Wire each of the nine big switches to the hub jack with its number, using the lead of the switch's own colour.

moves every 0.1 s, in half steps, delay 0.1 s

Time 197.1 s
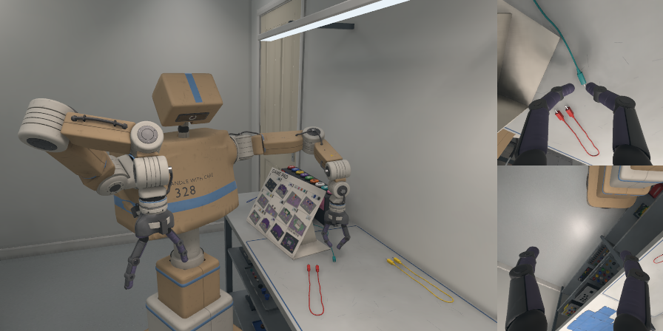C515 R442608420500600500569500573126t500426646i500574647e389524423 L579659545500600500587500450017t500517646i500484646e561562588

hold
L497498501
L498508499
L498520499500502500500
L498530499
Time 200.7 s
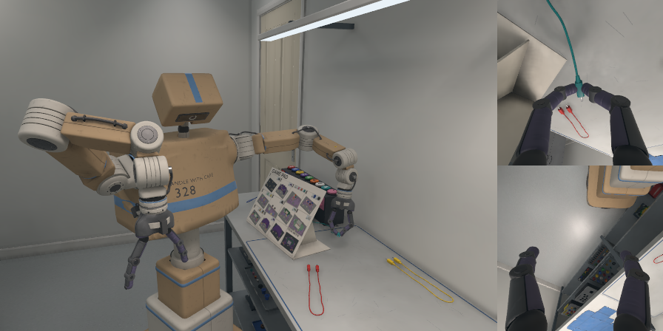C515 R442608420500600500569500573126t500426646i500574647e389524423 L588651560490598483592502460004t500509644i500489645e557562607

L507460559487472489500
L502462561487468488500
L498460573490462486500
L493456588492454485500
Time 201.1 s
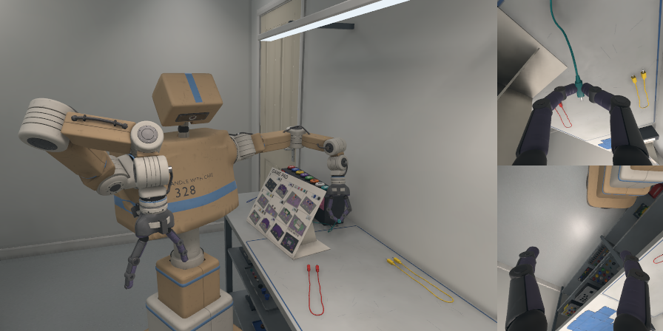C515 R442608421500600500569500573126t500426646i500574647e389524423 L590641576506595470598489486004t500509644i500489645e543569632

L488456599498448487500e426536569
L481460605502446492500e432506556
L479462607507444498500e439474546
Re504502499 L474462607508442501500e442456536
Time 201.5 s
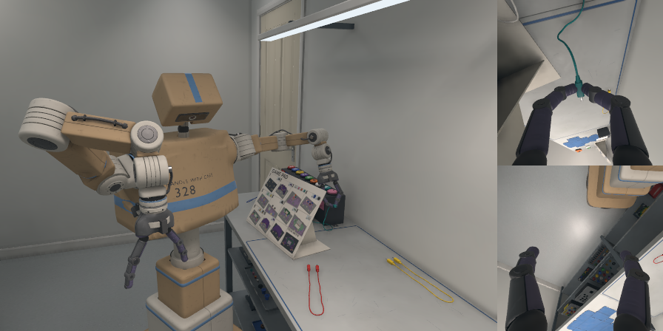C515 R442607421500600500569500573126t500426646i500574647e389524423 L588633595523593473596481520004t500509644i500489645e530573643

L473466607510442503500e447448527
L470470608509442505500e452444520
L463476604506446508500e448442517
L455484603505448510500e446430510
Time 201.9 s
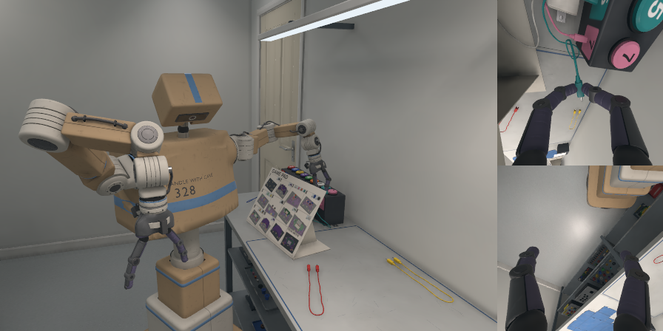C515 R442607421500600500569500573126t500426646i500574647e389524423 L582626622529595493576481562004t500509644i500489645e514560651

L445492602505450510500e447422502
L438500596503454511500e452422493
L430506595502454513500e454442494
L427510592500458513500
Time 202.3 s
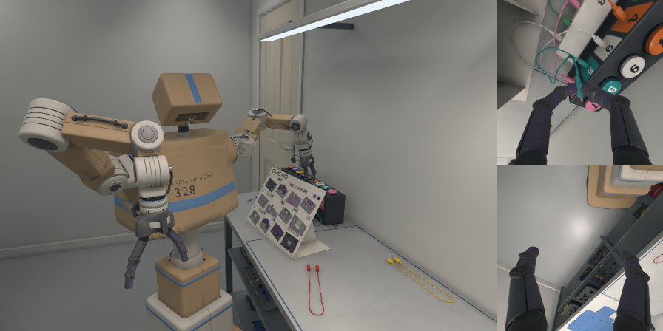C515 R442607421500600500569500573126t500426646i500574647e389524423 L571625642523597504553484583004t500509644i500489645e505546651

L427512592498460514500
L428516588498460514500
L430522581496458513500
L434526569494458513500
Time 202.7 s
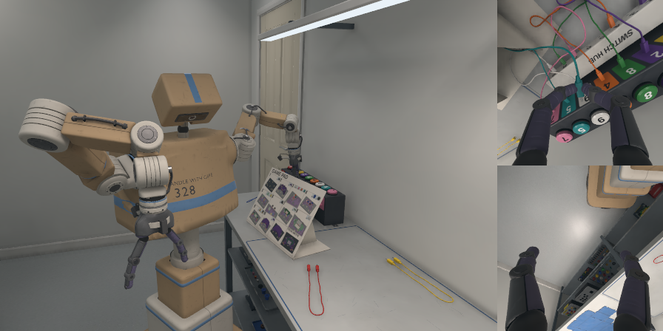C515 R442607421500600500569500573126t500426646i500574647e389524423 L555629663510599508525489596004t500509644i500489645e497543651

L444530550493462508500
L458534527492470506500
L466544514492474504500
L472560508494476505500
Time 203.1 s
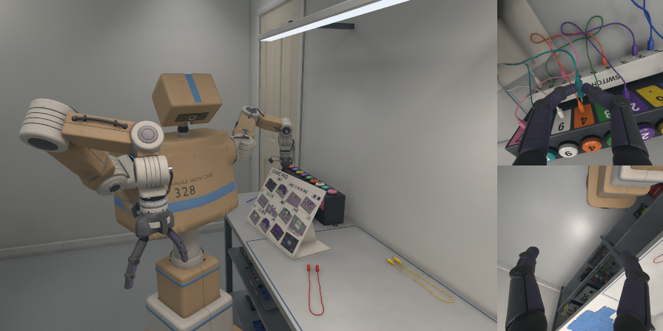C515 R442607421500600500569500573126t500426646i500574647e389524423 L543636674502600503498497600004t500509644i500489645e495547653

L477584505495480503500
L481604507497484501500
L489600513500490500500e512570508
L496586520501494498500t500465474
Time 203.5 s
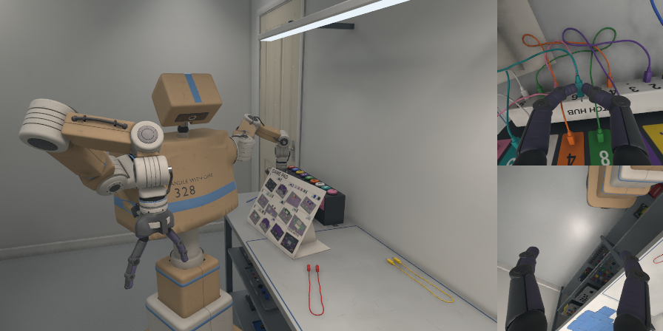C515 R442607421500600500569500573126t500426646i500574647e389524423 L539654675499600499482501598004t500509644i500489645e496558655

L500550525
L502518526
L501502517
L498498506
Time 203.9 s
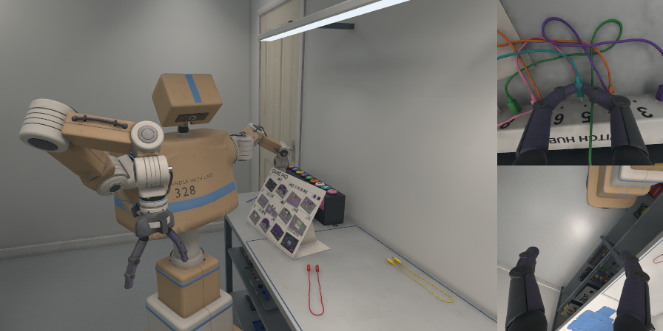C515 R442607421500600500569500573126t500426646i500574647e389524423 L539668681500600499479501598004t500509644i500489645e501567655

hold
hold
hold
L501496503
L507496504
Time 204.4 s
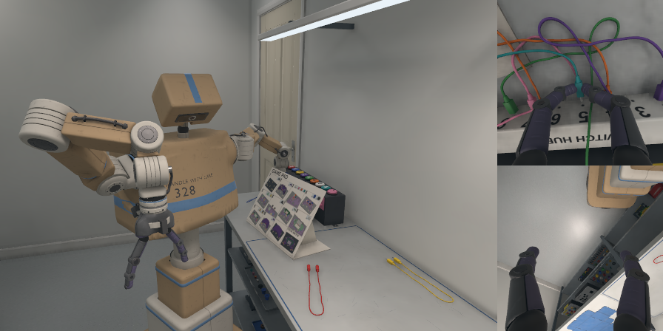C515 R442607421500600500569500573126t500426646i500574647e389524423 L539668681500600499479501598004t500509644i500489645e501568655

L509498505
L508498502
L508496502
L507496504
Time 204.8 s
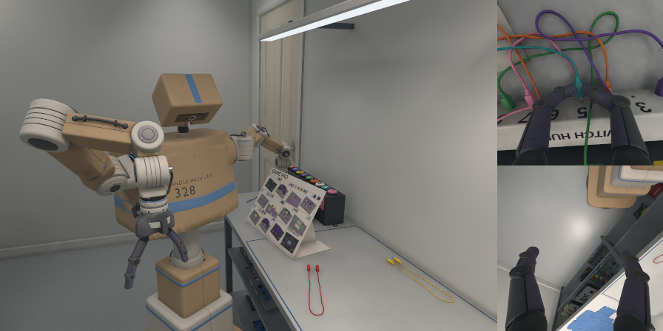C515 R442608421500600500569500573126t500426646i500574647e389524423 L542667682500600499479501598004t500509644i500489645e504568655

L507498504
L510498503
L513496504
L513498506
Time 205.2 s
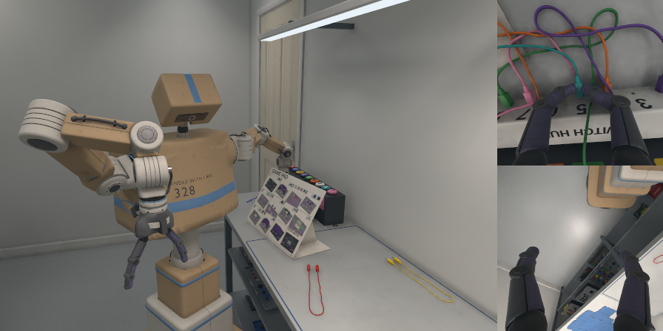C515 R442608420500600500569500573126t500426646i500574647e389524423 L543667683500600499480501598003t500509644i500489645e506568654

L515498505
L519498506
L521498507
L521500507
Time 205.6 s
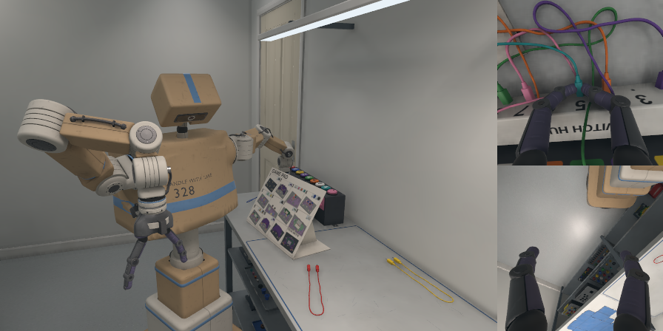C515 R442608420500600500569500573126t500426646i500574647e389524423 L544667683499600499479501598003t500509644i500489645e509569653

L521498507
L521498507
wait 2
Lt500469479i500547463
L516498503t500483490i500530482
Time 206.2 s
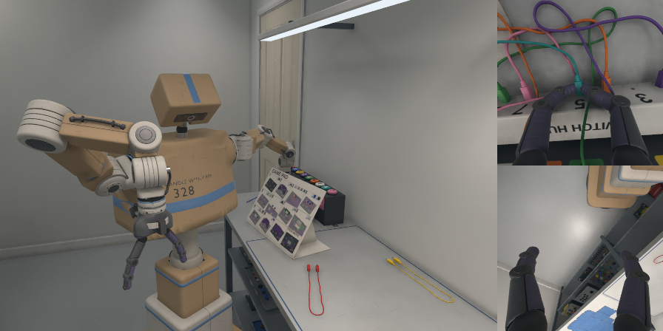C515 R442608420500600500569500573126t500426646i500574647e389524423 L545667683498600499479501598003t500508644i500488645e511570653

L507486498t500502500i500505498
L501474496t500509502i500495501
L497462497t500510503i500493502
L496452499t500510503i500490502
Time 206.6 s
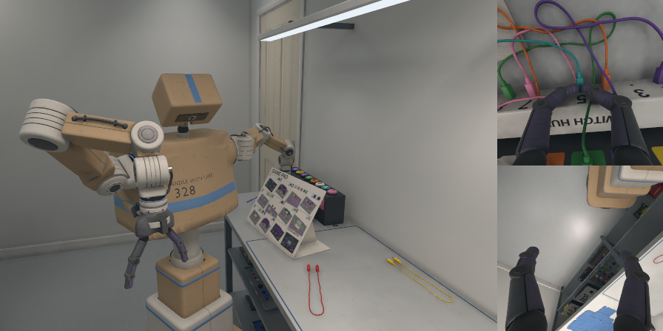C515 R442607421500600500569500573126t500426646i500574647e389524423 L545664683500600500479500598008t500513645i500488645e508567654

L496448499500496500500t500506501i500493501
L498444499500492500500i500498500
L498432499501480498500i500501500
L496420499501464498500
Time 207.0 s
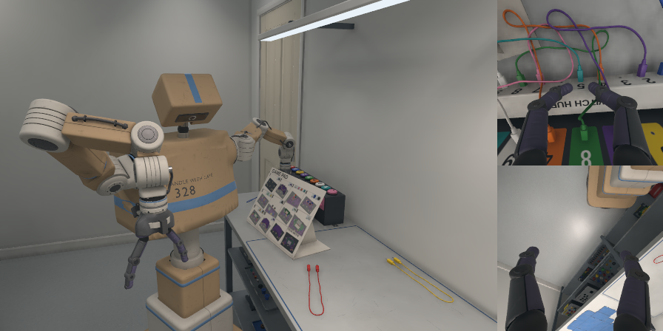C515 R442608421500600500569500573126t500426646i500574647e389524423 L545653683500600500474500597024t500521647i500481647e505561654

L496408499501450498500t500499500i500502500e483444493
L496402499503440497500t500497500e490428486
L496410499503446499500t500497500e495432482
L498422499501456498500t500497500e502442480
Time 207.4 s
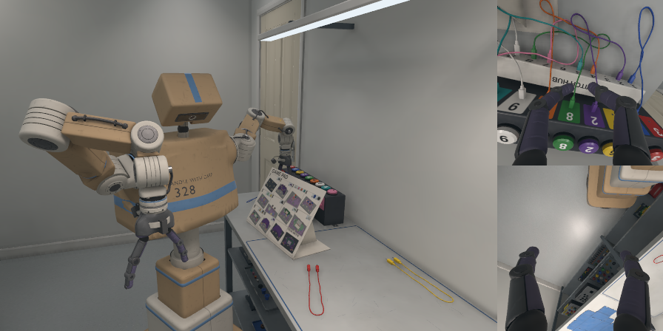C515 R442608421500600500569500573126t500426646i500574647e389524423 L545633683501600503440499580020t500520646i500483647e501548652

L498444499501474498500
L498464499500488500500
L498480499498494499500
hold
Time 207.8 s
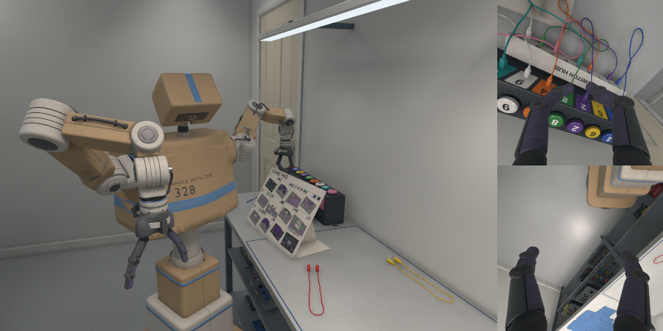C515 R442608421500600500569500573126t500426646i500574647e389524423 L545622683501600503427499568018t500517646i500483647e501539649

L496498501500500500500
hold
hold
B505499495
B513496487
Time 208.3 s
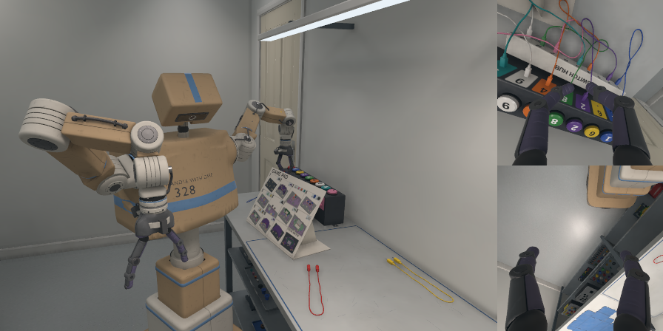C515 R442607421500600500569500572126t500426646i500574647e389524423 L545622683501600503427499568018t500517646i500483647e501539649

B522493479
B530490472
B537488465
B542486460
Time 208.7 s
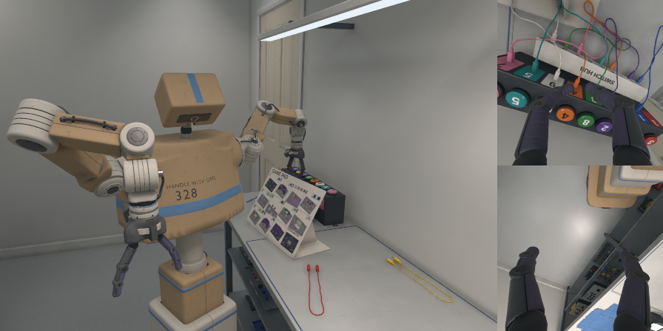C515 R439607410500600500574500567126t500426646i500574647e387524418 L561622664502600503432499573018t500517646i500483647e512539636

B546485456
B547484455
B546484456
B543486459
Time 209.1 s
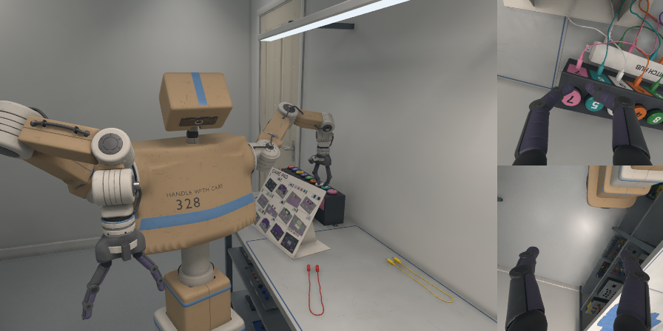C515 R432608392500600500582500557126t500426646i500574647e381524407 L587622627502600503442499582018t500517646i500483647e534539607

B539488463
B534489467
B525492475
B518494483
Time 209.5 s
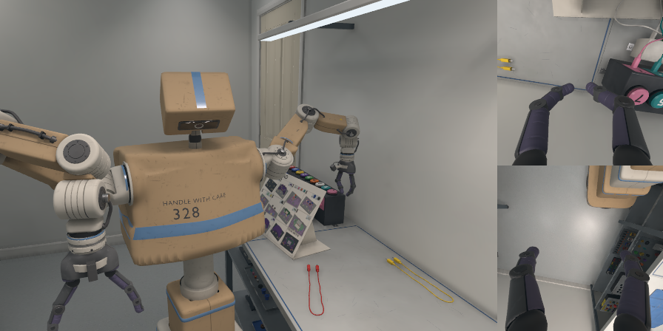C515 R424608378500600500588500547126t500426646i500574647e375524398 L603622595502600503451498587018t500517646i500483647e550539579

B508497493
hold
hold
hold
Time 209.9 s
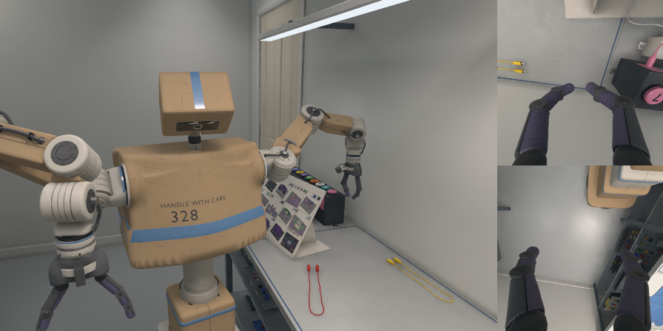C515 R422607376500600500589500546126t500426646i500574647e372524396 L606622589502600503453499588018t500517646i500483647e553539571

hold
hold
L496496499
hold
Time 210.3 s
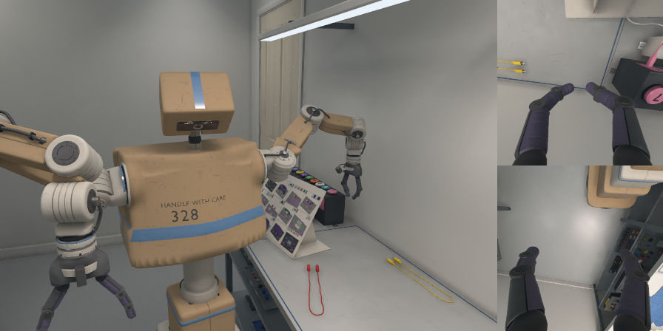C515 R422608375500600500589500546126t500426646i500574647e373524395 L606622589502600503453499588018t500517646i500483647e554539571

hold
hold
L504504489500498500500
L512514475500492500500
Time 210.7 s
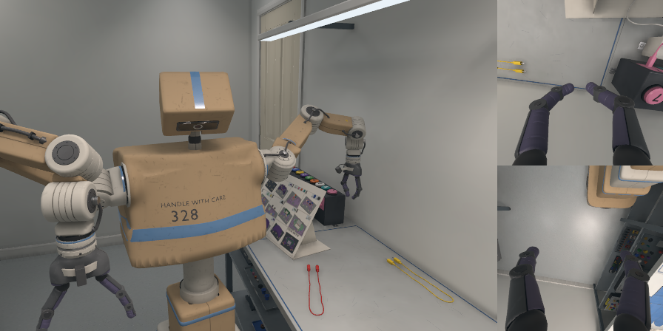C515 R422607375500600500589500546126t500426646i500574647e373524395 L606622589502600503453499588018t500517646i500483647e553539571

L522526459501478498500e519512493
L529534442501464498500e526518491
L534540433501448498500e533528489
L535544429501434496500e543530482
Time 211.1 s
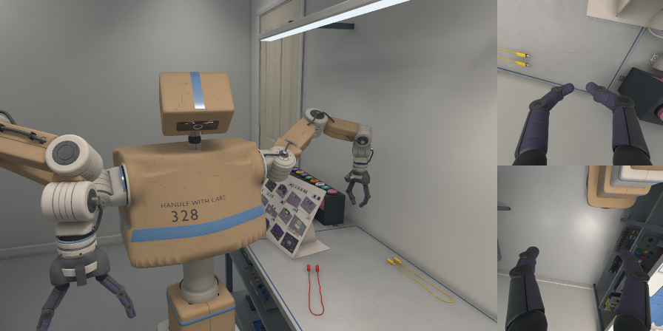C515 R422607375500600500589500546126t500426646i500574647e373524395 L612629578502600504435498576018t500517646i500483647e558542570

L537542430501426496500e548532475
L534540433501424498500e548528467
L533540435498422499500
L534542433496422499500
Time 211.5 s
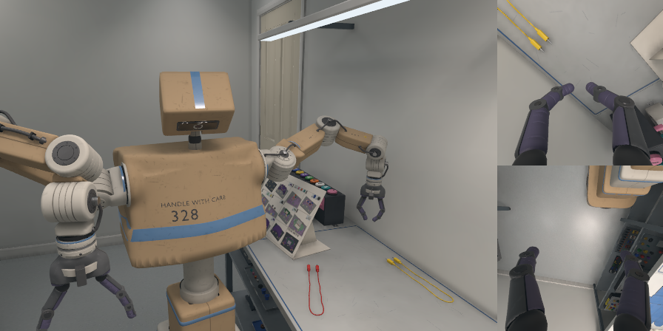C515 R422608375500600500589500546126t500426646i500574647e373524395 L620640562501600505405499530018t500517646i500483647e568549565

L536542432494426498500
L537546430494430498500
L533542435495444496500
L528536446497462497500
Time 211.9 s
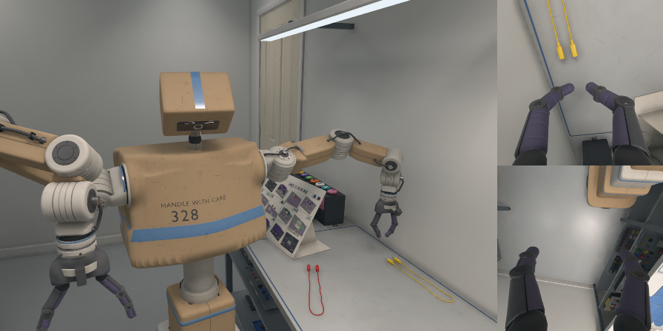C515 R422607375500600500589500546126t500426646i500574647e373524396 L629650547499600502403499477018t500517646i500483647e579560555

L519528460498478499500
L509518478499490497500
L503506490
hold
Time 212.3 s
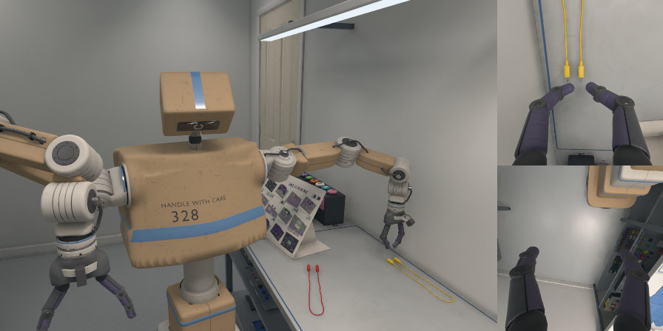C515 R422608375500600500589500546126t500426646i500574647e373524396 L633656540500600500407500462018t500517646i500483647e584566548

hold
hold
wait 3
L496496499
hold
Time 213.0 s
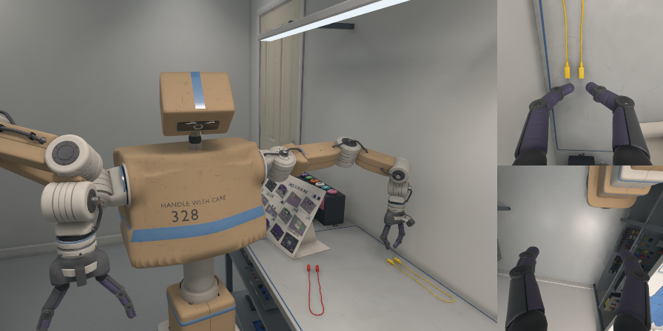C515 R422607375500600500589500546126t500426646i500574647e373524396 L633656539500600500407500462018t500517646i500483647e584566548

hold
hold
L498508499
L497522497500502500500
L497534495499504502500
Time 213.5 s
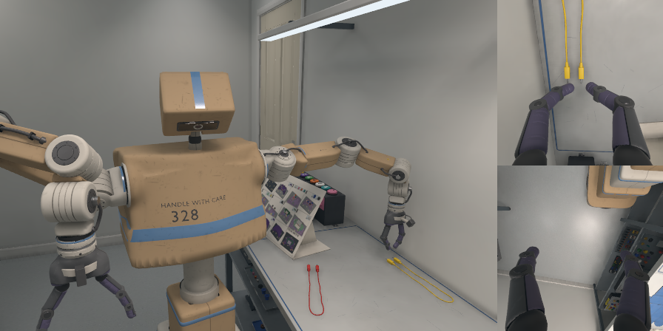C515 R422607375500600500589500546126t500426646i500574647e373524396 L633657539500600500407500462018t500517646i500483647e584566548

L497540495
L497542495
L497538497501502498500
L498528499
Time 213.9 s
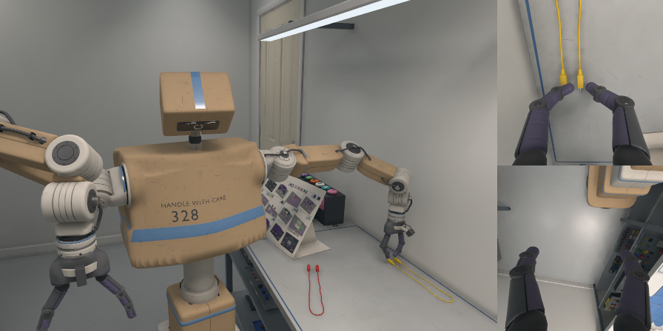C515 R422608375500600500589500546126t500426646i500574647e373524396 L633666538499600500407499464018t500517646i500483647e586570545

L497516501
L497508501
L497504501
hold
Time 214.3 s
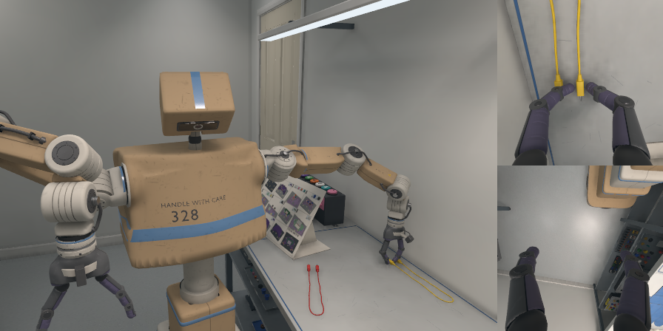C515 R422607375500600500589500546126t500426646i500574647e373524396 L633671537500600500406500465017t500517646i500483647e586572543

Lt500494500i500505500
hold
Li500505500
Lt500498499i500502499
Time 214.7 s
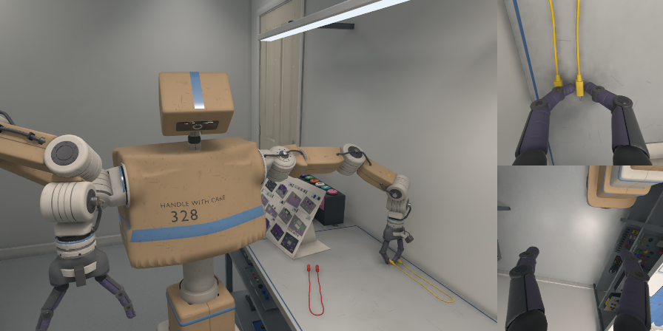C515 R422608375500600500589500546126t500426646i500574647e373524396 L633671537500600500406500465011t500514646i500486647e586572543

Lt500487494i500518492
Lt500477487i500533480
Lt500470482i500541471
Lt500470481i500542469
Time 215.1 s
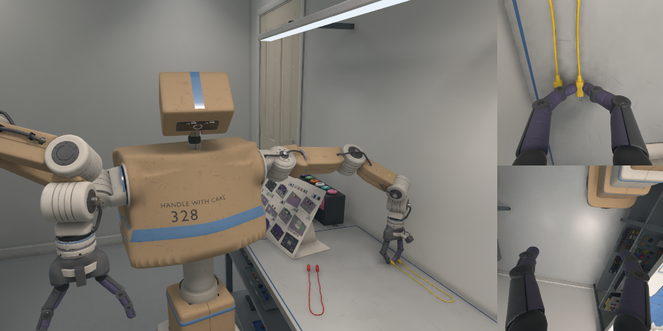C515 R422608375500600500589500546126t500426646i500574647e373524396 L633671537500600500406500465005t500510645i500489645e586572543

Lt500469480i500543467
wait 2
L494484506t500466476i500548460
L487468515t500465475i500549458
L475446526
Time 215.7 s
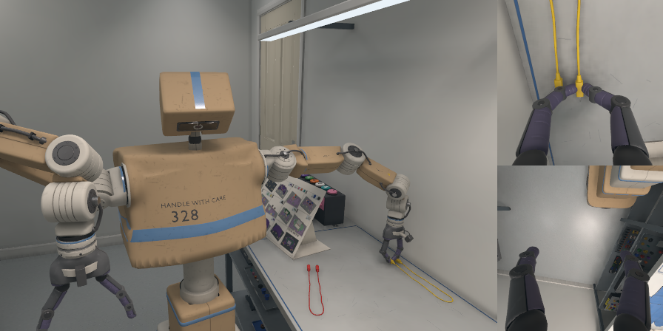C515 R422608375500600500589500546126t500426646i500574647e373524396 L633670538500600500406500465004t500509644i500489645e586571544

L463428537
L452422552498506499500
L444424564499514502500
L439430573499524502500e442446557
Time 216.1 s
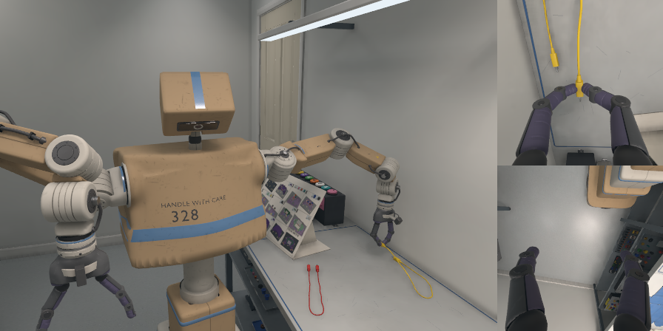C515 R422607375500600500589500546126t500426646i500574647e373524396 L624655548501600500405501468004t500509644i500489645e578559556

L438436577499536502500e435448553
L435442578499544502500
L436446576500546500500
L435446580500548500500
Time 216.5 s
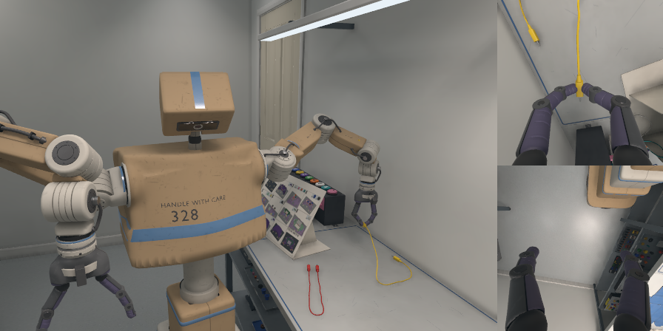C515 R422607375500600500589500546126t500426646i500574647e373524396 L611642564500600500400500496004t500509644i500489645e564547568

L435450578499544502500
L442456570499534502500
L452462558500524500500
L466474542500514500500
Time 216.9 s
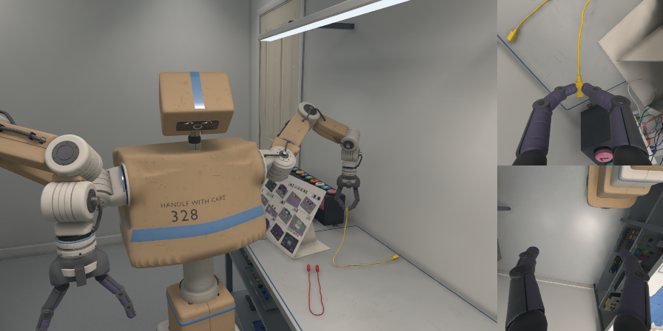C515 R422607375500600500589500546126t500426646i500574647e373524395 L597631582501600500404501527004t500509644i500489645e547535573

L480484525499506502500
L489490513
hold
hold
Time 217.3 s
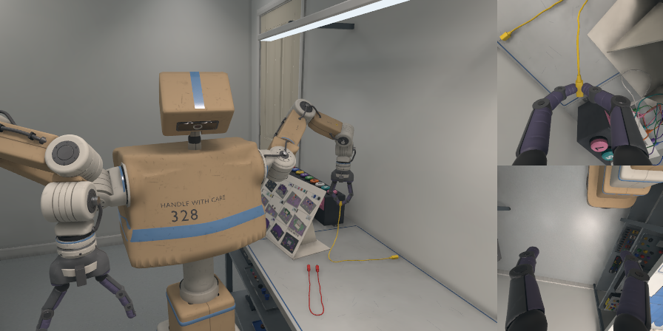C515 R422607375500600500589500546126t500426646i500574647e373524395 L594629585500600500404500530004t500509644i500489645e545534573

hold
hold
hold
hold
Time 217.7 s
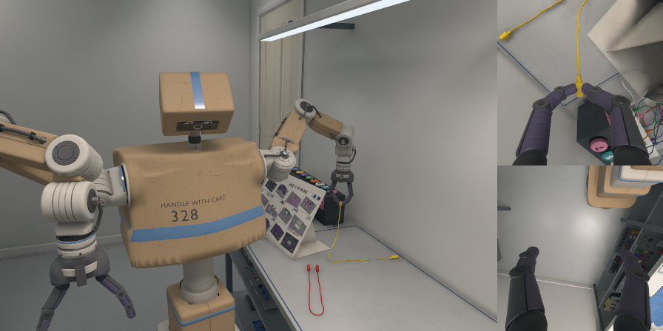C515 R422607375500600500589500546126t500426646i500574647e373524395 L594629585500600500404500529004t500509644i500489645e546534573

L497496501501502498500 B499500500
B493501500
L496498501500500500500 B484503500
B474505500
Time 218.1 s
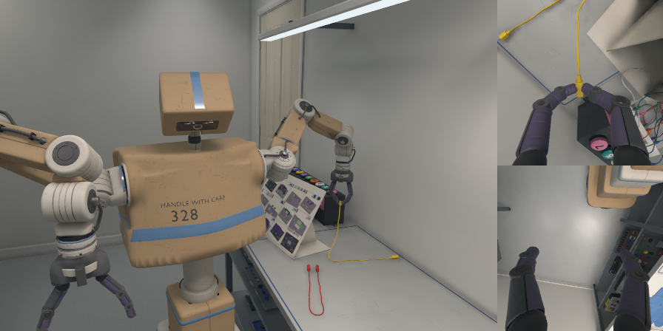C515 R422608377500600501589500546126t500426646i500574647e373524397 L594629586500600500405500530004t500509644i500489645e545534574

B465506500
B457507500
B450509500
B443510500
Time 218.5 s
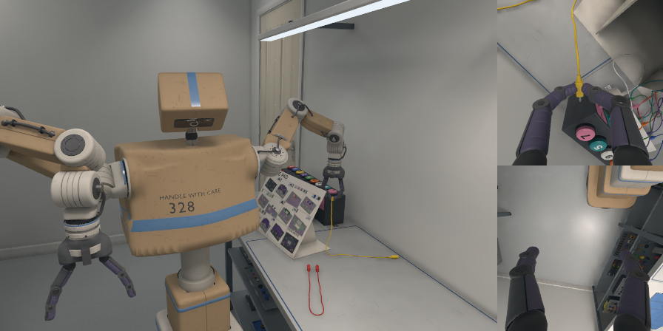C515 R416607394500600500589500546126t500426646i500574647e368524411 L588629603500600500405500530004t500509644i500489645e540534588

B439511500
B435512500
B435512500
B434511500
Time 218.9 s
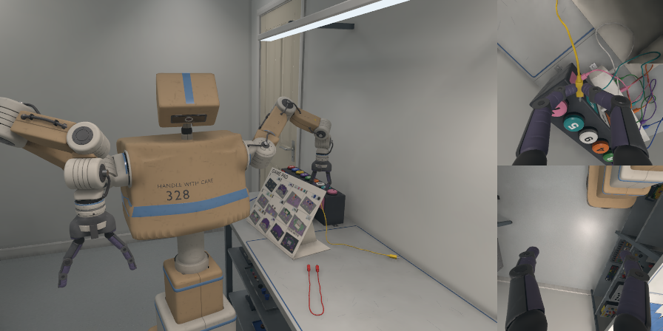C515 R408607420500600500589500546126t500426646i500574647e360524437 L580629630500600500405500530004t500509644i500489645e533534614

B436511499
B439511499
B443510500
B450509500
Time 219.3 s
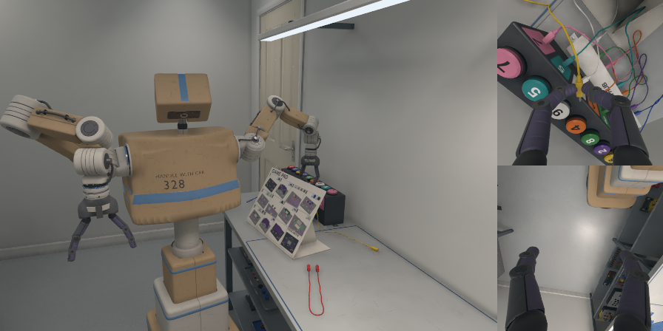C515 R400607447500600500589500545126t500426646i500574647e352524464 L572629656500600500405500530004t500509644i500489645e524534641

B457508500
B466506500
Li500549457 B476504500
B485502500
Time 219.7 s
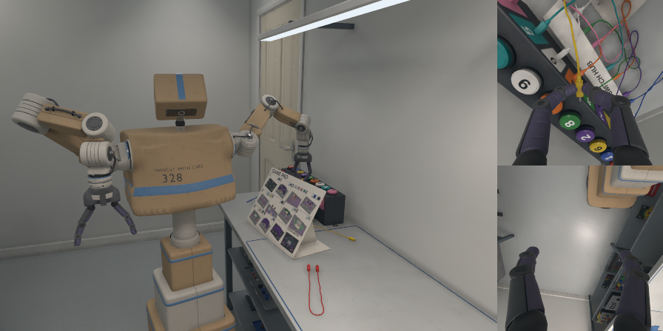C515 R394607465500600500589500546126t500426646i500574647e346524483 L567629674500600500405500530004t500509644i500489645e518534660

hold
hold
L501496498
hold
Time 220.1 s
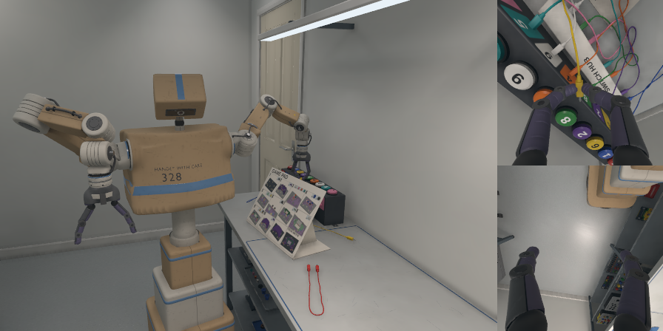C515 R394608466500600500589500546126t500426646i500574647e345524487 L566629676500600500405500530004t500509644i500489645e517534664

hold
hold
hold
hold
L488504498499506504500
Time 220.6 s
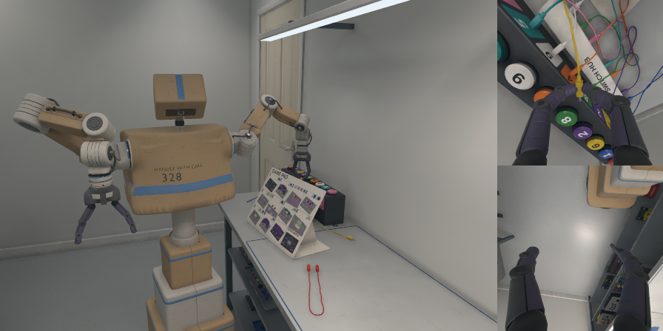C515 R394607466500600500589500546126t500426646i500574647e345524487 L566629676500600500405500530004t500509644i500489645e517534663

L476514497498512508500
L461528492496522513500
L447540489496532518500
L437548486498542518500
